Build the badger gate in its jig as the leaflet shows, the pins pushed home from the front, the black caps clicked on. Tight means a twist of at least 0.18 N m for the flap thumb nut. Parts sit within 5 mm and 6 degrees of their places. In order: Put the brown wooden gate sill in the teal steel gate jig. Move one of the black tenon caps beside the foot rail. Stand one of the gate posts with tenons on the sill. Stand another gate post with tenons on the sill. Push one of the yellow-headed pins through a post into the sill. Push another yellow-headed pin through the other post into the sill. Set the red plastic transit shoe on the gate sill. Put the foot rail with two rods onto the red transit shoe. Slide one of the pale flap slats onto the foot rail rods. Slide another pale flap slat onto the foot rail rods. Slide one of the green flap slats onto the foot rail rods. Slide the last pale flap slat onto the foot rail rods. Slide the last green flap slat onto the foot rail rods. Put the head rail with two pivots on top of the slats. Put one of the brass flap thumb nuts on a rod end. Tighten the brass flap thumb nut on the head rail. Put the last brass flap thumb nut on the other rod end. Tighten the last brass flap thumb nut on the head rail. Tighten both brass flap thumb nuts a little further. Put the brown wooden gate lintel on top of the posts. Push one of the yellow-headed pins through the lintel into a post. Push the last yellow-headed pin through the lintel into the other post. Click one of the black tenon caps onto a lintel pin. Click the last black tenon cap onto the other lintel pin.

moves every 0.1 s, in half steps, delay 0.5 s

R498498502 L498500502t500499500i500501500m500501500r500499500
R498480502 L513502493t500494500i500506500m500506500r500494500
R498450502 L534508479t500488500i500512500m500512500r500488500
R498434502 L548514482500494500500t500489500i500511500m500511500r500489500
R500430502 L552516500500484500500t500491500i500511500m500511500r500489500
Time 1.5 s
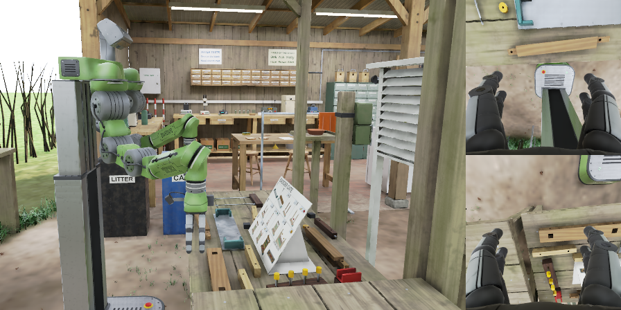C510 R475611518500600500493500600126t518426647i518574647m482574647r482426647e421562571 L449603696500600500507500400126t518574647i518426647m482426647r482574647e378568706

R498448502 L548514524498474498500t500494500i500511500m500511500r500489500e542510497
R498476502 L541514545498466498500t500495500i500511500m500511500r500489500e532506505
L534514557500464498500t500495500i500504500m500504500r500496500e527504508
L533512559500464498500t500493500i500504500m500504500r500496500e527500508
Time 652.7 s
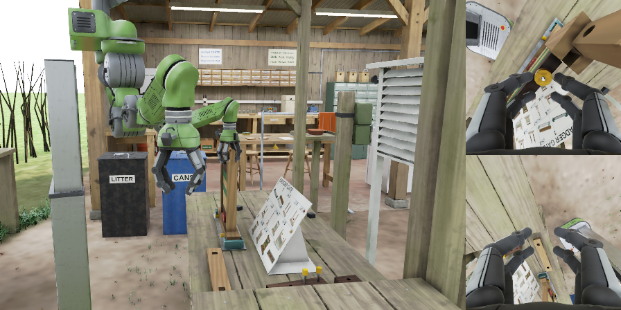C510 R472555462501600501401500515034t519475647i518525647m482524646r482475647e434516525 L497583683500600500567500574034t518525647i518475647m482478646r482522646e423537667

hold
L496498502
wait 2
Lt500496499i500504499m500502500r500497500
L497498500499502502500t500494499i500506499m500505500r500495500
Lt500495500i500505500
L497498500498508499500t500497500i500505499m500505499r500495499
L492500497498540499500t500488495i500519493m500518493r500482493
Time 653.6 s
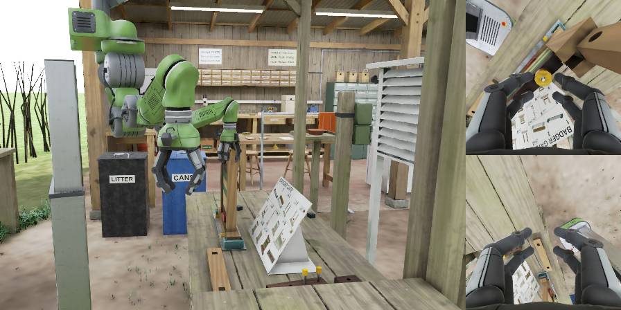C510 R472555462501600501401500515034t519475647i518525647m482524646r482475647e434516525 L497583683500600500564500577034t518525647i518475647m482476646r482524646e423537667

L488500493500574500500t500478490i500532484m500530485r500470485
L485500493500590500500m500525487
L484498495500596500500t500481493i500528488m500512495r500487495
L481498498500598500500t500485495i500522492m500506498r500494498
L482498501500596500500t500489496i500517494m500502500r500498500
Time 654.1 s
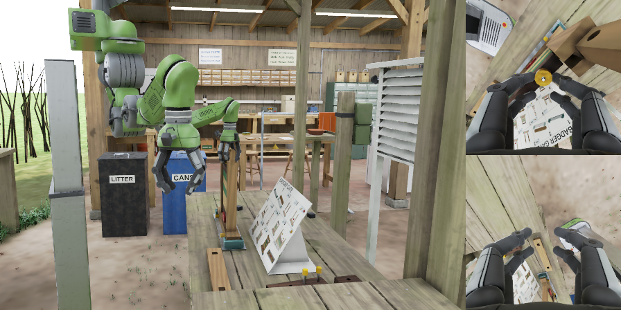C510 R472555462501600501401500515034t519475647i518525647m482524646r482475647e434516525 L497583683500600500567500575025t518520647i518479647m482481646r482519646e423537667

L483498505500596500500t500492497i500513496m500499501r500502501
L485498506500590500500t500493498i500510497m500496502r500504502
L489498504500556500500t500495499i500508498m500494502r500505502
L494500501500520500500t500496499i500506498m500494502r500506502
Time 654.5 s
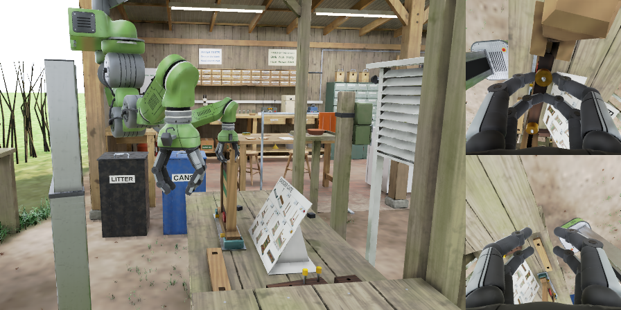C510 R472555462501600501401500515034t519475647i518525647m482524646r482475647e434516525 L495583681500600500598501521021t518518646i518481646m482494641r482505641e421535666

L497500500t500496499i500505499m500494502r500506502
Lt500497499i500504499
L499500502500492500500t500498499i500503499
L503500500500460500500t500499500i500501500m500501500r500499500
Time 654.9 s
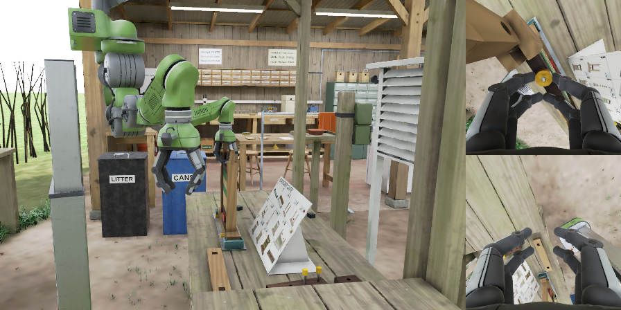C510 R472555462501600501401500515034t519475647i518525647m482524646r482475647e435516525 L492583682499600500588501452023t518519646i518481647m482492643r482508643e418533666

L508500496498424499500t500501500i500500499m500502499r500498499
L511498496498406499500i500499500m500501499r500499499
L513498500500402500500t500502500i500498500m500499499r500501499
L512498504500404500500t500503500i500497500m500497500r500503500
